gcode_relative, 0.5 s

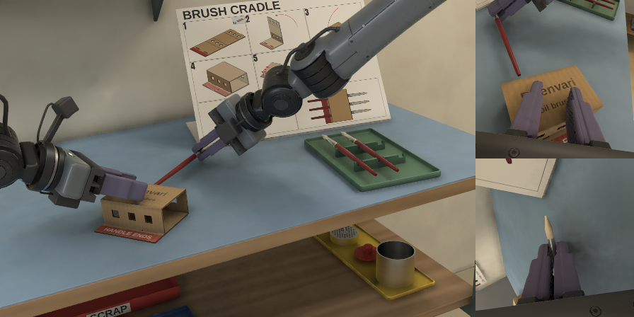R 496 -179 28, 75 30 -59, -55 -22 -81, 8. L 388 44 63, -12 -86 -49, -99 14 0, 30. Base. Camera -332 447 413, 71 -61 -37, -67 -74 -8

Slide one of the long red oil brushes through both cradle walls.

T1 G91 G1 X-18.7 Y49.2 Z-0.3 A-0.8 B2.0 C0.0 S0.0
